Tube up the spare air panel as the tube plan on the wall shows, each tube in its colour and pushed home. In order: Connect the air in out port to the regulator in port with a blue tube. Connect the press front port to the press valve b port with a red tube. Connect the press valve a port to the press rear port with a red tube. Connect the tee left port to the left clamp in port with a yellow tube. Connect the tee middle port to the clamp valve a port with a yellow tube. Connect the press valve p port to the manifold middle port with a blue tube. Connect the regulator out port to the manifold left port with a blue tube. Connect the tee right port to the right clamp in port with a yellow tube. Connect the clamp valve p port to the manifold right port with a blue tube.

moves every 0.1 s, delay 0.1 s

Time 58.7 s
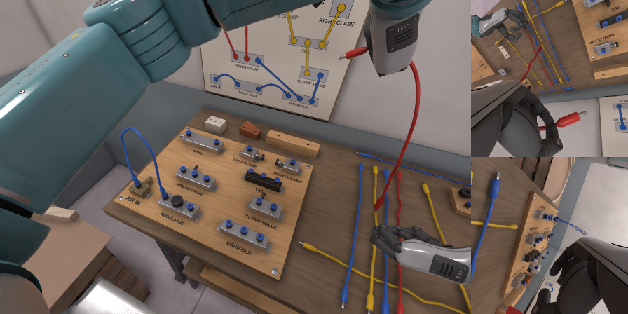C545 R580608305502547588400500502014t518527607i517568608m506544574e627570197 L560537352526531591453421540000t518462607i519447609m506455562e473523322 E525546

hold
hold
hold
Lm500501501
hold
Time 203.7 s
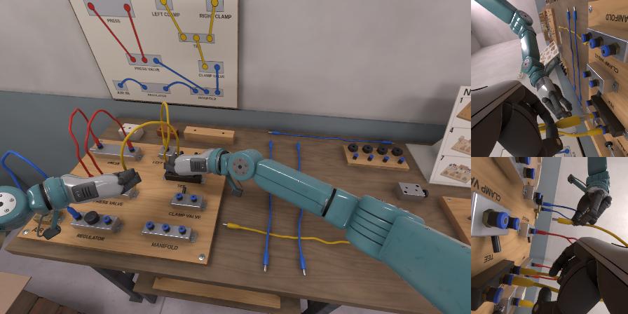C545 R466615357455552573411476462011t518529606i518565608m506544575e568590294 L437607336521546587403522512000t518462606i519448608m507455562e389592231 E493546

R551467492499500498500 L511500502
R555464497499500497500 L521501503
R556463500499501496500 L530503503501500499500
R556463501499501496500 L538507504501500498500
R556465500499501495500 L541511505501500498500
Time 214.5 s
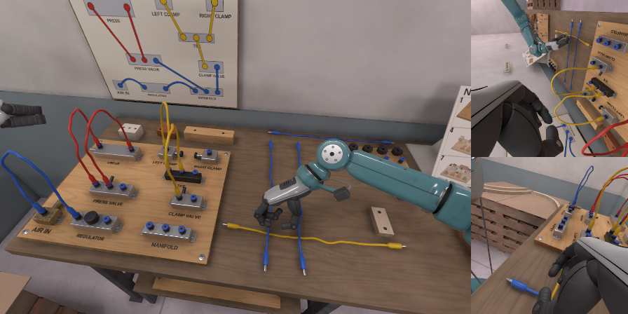C545 R525632312493588452401500513010t518529606i518565608m506544574e603579287 L407563333505564577400500506000t518464606i519442608m506456574e373563239 E493546

R493519492
R497509497
R499503499
hold
hold
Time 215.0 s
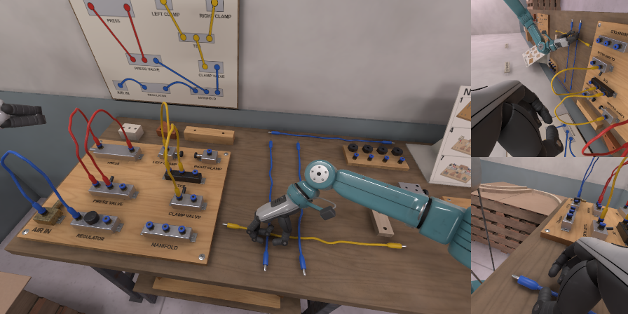C545 R521641308493586450401500514010t518529606i518565608m506544574e600584285 L407563333505564577400500506000t518464606i519442608m506456574e373563239 E493546

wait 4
R500503499
R499507498t500501500i500499500
R498513496499499500500t500502499i500497499
R498515496t500501500i500498500
R499513497t500502499i500497499
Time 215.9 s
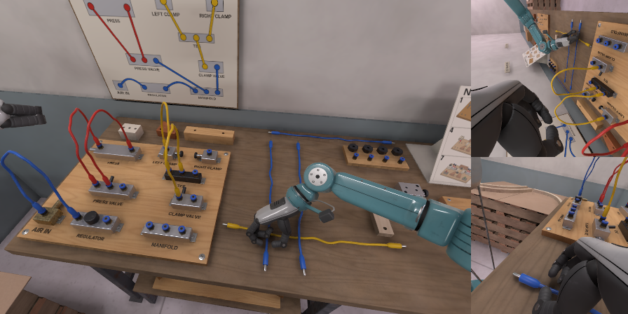C545 R521644307493586450401500514009t518530606i518564608m506544574e599585285 L407563333505564577400500506000t518464606i519442608m506456574e373563239 E493546

R500509498t501506498i501493497m500500497
Rt500503500i500496500m500500501
Rt500502501i500497501m500500501
Rt499501502i500497502
Rt499502501i500497501m500500501
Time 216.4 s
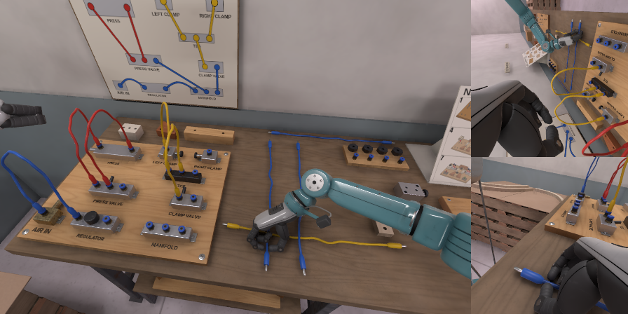C545 R521648307493586449401500513001t518534606i518558607m506543573e598587285 L407563333505564577400500506000t518464606i519442608m506456574e373563239 E493546

Rt499503501i500496501 L500500500
Rt500503500i501495500
Rt500503500
Rt500503500i501495499
Rt499499500i500495499
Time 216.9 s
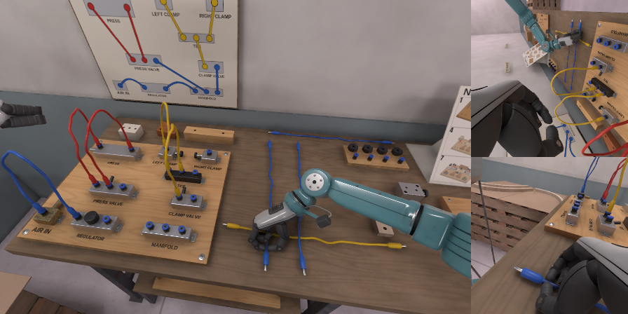C545 R521647307493586449401500513000t518536607i519554608m506543574e598587285 L407563333505564577400500506000t518464606i519442608m506456574e373563239 E493546

Rt500505497i501493496m500500499
Rt501515491i503486490m500500497
Rt503523484i505479483m500500497
R501502500t503524484i505479483m500500497
Rm500500497
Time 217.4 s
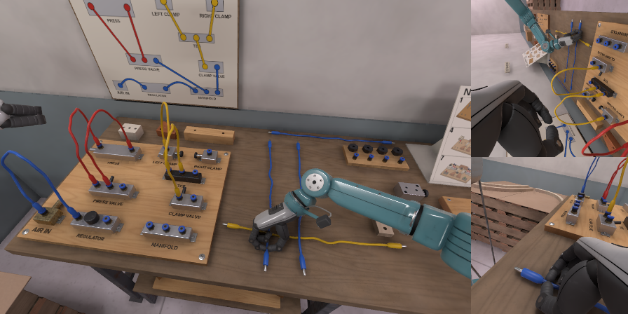C545 R521647307493586449401500513000t518537606i519552607m506543572e598587284 L407563333505564577400500506000t518464606i519442608m506456574e373563239 E493546

R500500500m500500497
R501497500m500500497
R501491501m500500497
R501484503501499500500t503522486i505480485m500500497
R502474505504497499500t502518489i504483488m500500497e507485507
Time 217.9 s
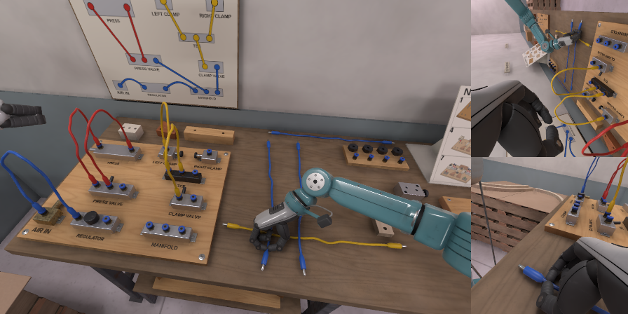C545 R521646307494586449401500513000t518538606i519552607m506544567e599586284 L407563333505564577400500506000t518464606i519442608m506456574e373563239 E493546

R503466507507495498500t501514491i503486491m500500497e510480509 L501500500
R504456509510493497500t501511493i502489493m500500497 L505501500
R505449510513490495500t501514492i503487491m500501498 L511503499501500500500t500501500i500499500
R507444514518487494500t501517490i503484489 L520505498501501500500
R509443517521485493500t502519488i504483487m500501500 L530508496501502500500t500502500i500498500
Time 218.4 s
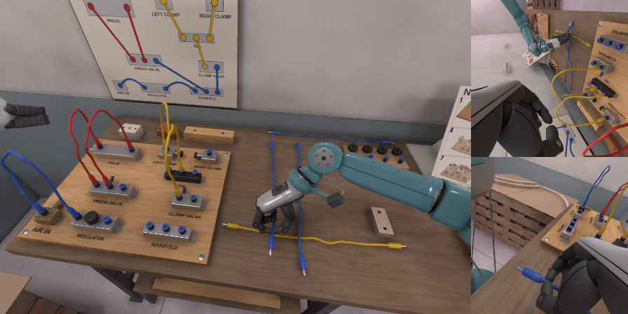C545 R523627311502593462400503503000t518538606i520552608m506544562e603576289 L409564333505564577400500506000t518464606i519442608m506456574e373564239 E493546

R511445521522484493500t502521486i504481485 L542511496502502500500
R513448524522484493500t503523484i505479483 L551513495503502500500t500503500i500497500
R515450528523484493500t503523483i505478482 L559514494503503499500
R517452531523483492500t502520486i504481485 L563516493503504499500t500502500i499498500
R518453534523483492500t502517490i504484489e500469509 L565516493503504499500t500502500i499498500
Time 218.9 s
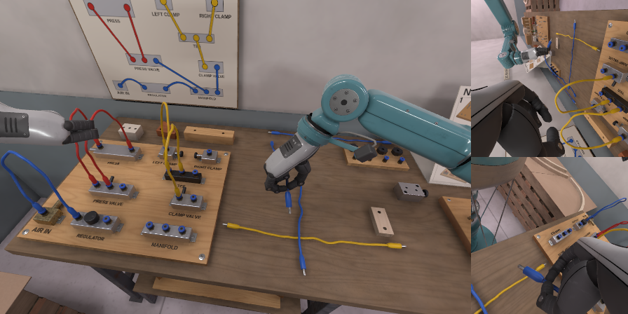C545 R530596326519598510405521477000t518538606i519552608m506545562e604558298 L435570331508560579400500510005t518467606i519439608m506456574e378572243 E493546

R519454535524483492500t501513492i502487492m500501499 L565516493503503499500t500503501i499497500
R520454535524483492500t501512493i502489493 L565516493503503499500
R520455535524483492500i502488493 L564516494503503499500t500503500i500498500
R520455535524484492500m500500501 L563517495503503499500
R520456535523484492500 L562519496504503500500t500502500i500498500
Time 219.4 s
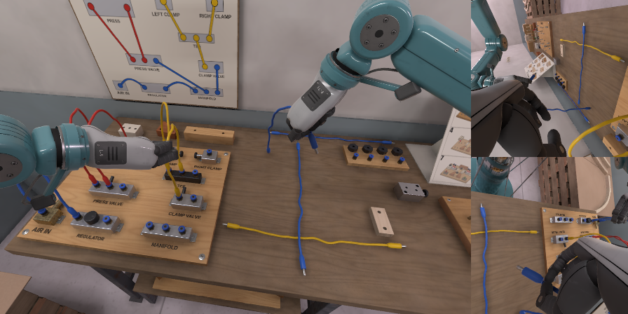C545 R539574344522583552417544465000t518538607i520552608m506546561e605547299 L466578328513556582401501515009t518470607i518436608m506456574e389582254 E493546

R520456535523484493500i502488492 L560522497504504500500e545528516
R520456534523483493500 L557525500503503499500t499502500i499498500
R519458532523484493500t501514492i502487491 L554530504503503499500i500499500
R518462529521486493500t501516490i503485489 L552534506503503500500
R514469525517489495500t502518488i504483487 L548536508503503500500
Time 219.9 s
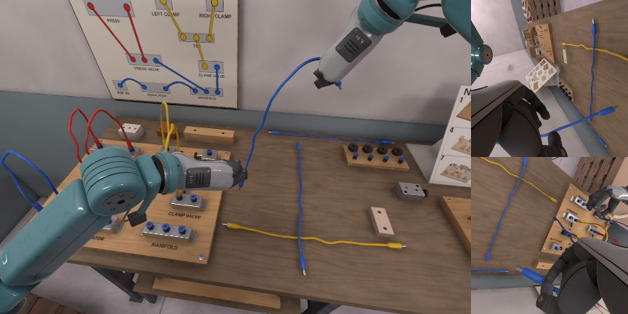C545 R549550364510552585435568466000t518537607i519552608m506546563e608540297 L497590328518551584402500520013t517473606i517433608m506456574e412595262 E493546

R512475520514491496500t502520486i504481485 L543535509503503499500
R508483514510493497500t503522484i505480483 L535530508
R505489508506496498500t503524482i505478481 L527524507502502500500
R502494504t503521486i505481485 L518517505
Rt502517489i504484488m500500498 L511511503
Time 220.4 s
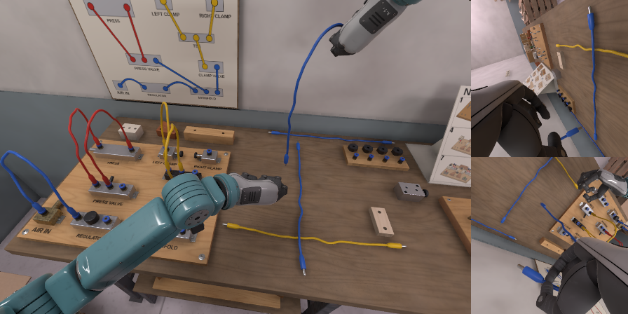C545 R554537374499531595444579474000t518538606i519552608m506546563e609538296 L519607333522547585403499525014t517473606i518433608m506456574e429601263 E493546

Rt501513492i503487492 L505505501
Rt501512493i503488493m500500499
Rm500500501 L500501500
hold
Ri503488492
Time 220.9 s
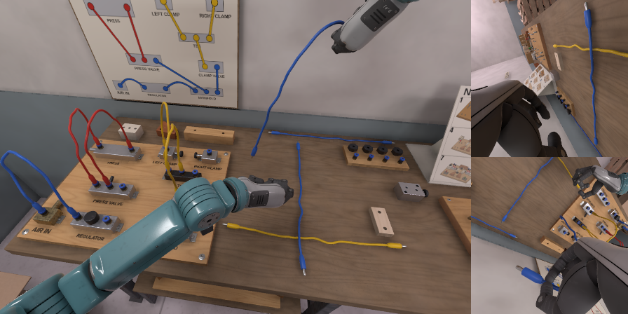C545 R554537374499531595444579474000t518537607i519552608m506545561e610538296 L522609333522547585403499525014t517473606i518433608m506456574e430602263 E493546

hold
hold
hold
hold
hold
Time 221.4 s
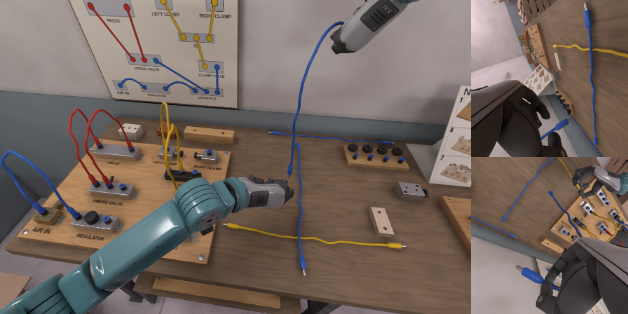C545 R554537374499531595444579474000t518537607i519552608m506546562e610538296 L522609333522547585403500525014t517473606i518433608m506456574e430602263 E493546

hold
hold
hold
hold
hold
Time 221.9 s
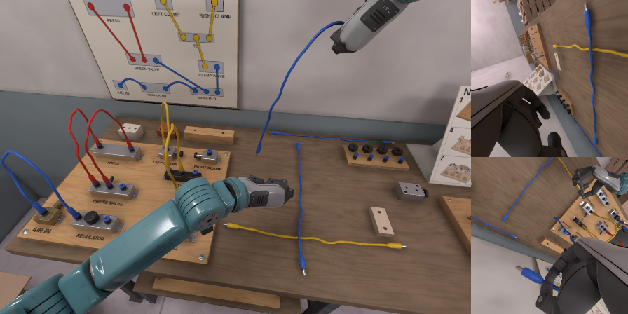C545 R554537374499531595444579474000t518537607i519552608m506546562e610538296 L522609333522547585403500525014t517473606i518433608m506456574e430602263 E493546

hold
hold
hold
hold
hold
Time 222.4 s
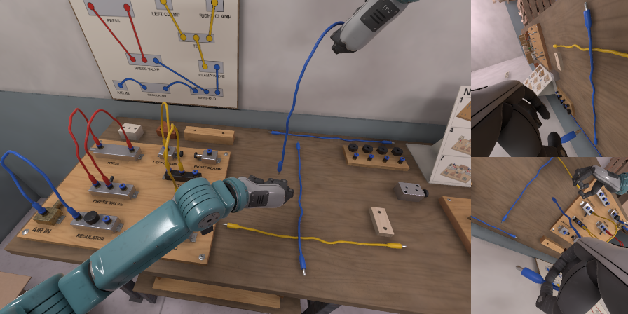C545 R554537374499531595444579474000t518537607i519552608m506546562e610538296 L522609333522547585403499525014t517473606i518433608m506456574e430602263 E493546

hold
hold
hold
hold
hold
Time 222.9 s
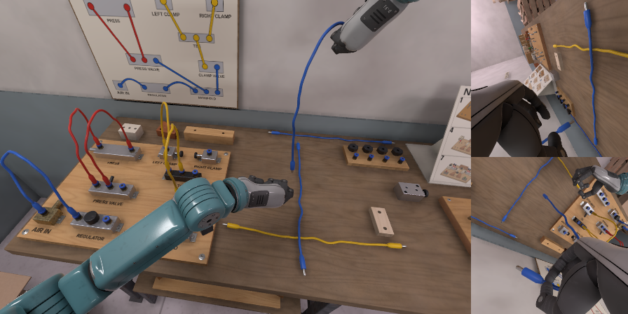C545 R554537374499531595444579474000t518537607i519552608m506546562e610538296 L522609333522547585403499525014t517473606i518433608m506456574e430602263 E493546

hold
hold
hold
hold
hold
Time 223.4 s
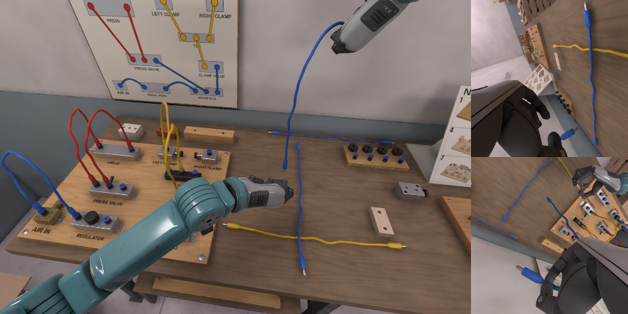C545 R554537374499531595444579474000t518537607i519552608m506546562e610538296 L522609333522547585403500525014t517473606i518433608m506456574e430602263 E493546

hold
hold
hold
hold
hold
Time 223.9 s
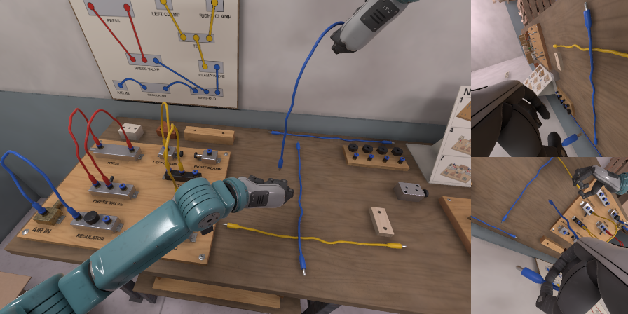C545 R554537374499531595444579474000t518537607i519552608m506546562e610538296 L522609333522547585403500525014t517473606i518433608m506456574e430602263 E493546

hold
hold
hold
hold
hold
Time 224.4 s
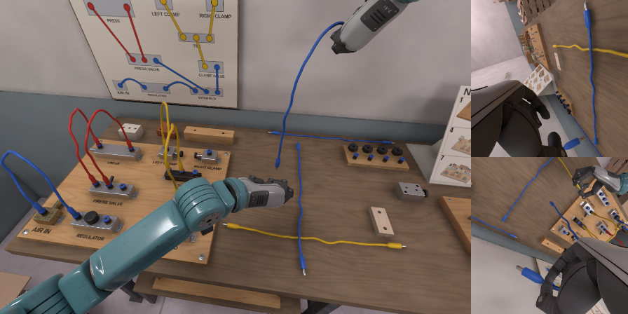C545 R554537374499531595444579474000t518537607i519552608m506546562e610538296 L522609333522547585403500525014t517473606i518433608m506456574e430602263 E493546

hold
hold
hold
hold
hold
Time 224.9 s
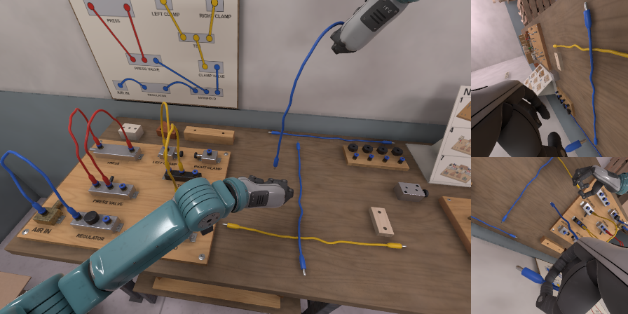C545 R554537374499531595444579474000t518537607i519552608m506546562e610538296 L522609333522547585403500525014t517473606i518433608m506456574e430602263 E493546

hold
hold
hold
hold
hold
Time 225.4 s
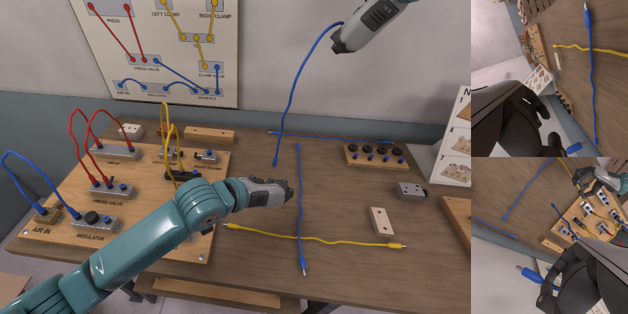C545 R554537374499531595444579474000t518537607i519552608m506546562e610538296 L522609333522547585403500525014t517473606i518433608m506456574e430602263 E493546

hold
hold
hold
L501499505
L503499512501500500500
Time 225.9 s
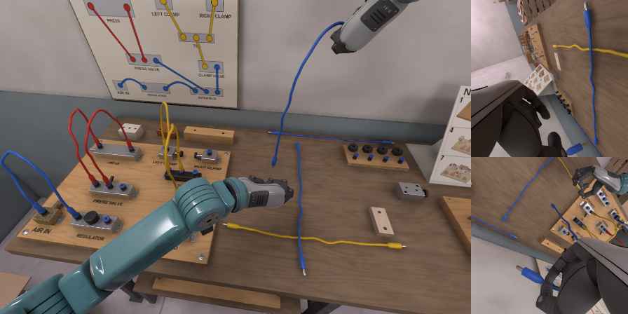C545 R554537374499531595444579474000t518537607i519552608m506546562e610538296 L522609333522547585403500525014t517473606i518433608m506456574e430602263 E493546

L507500522
L509500529501501500500e513488517
L510500533
L509499532501500500500
L507499524
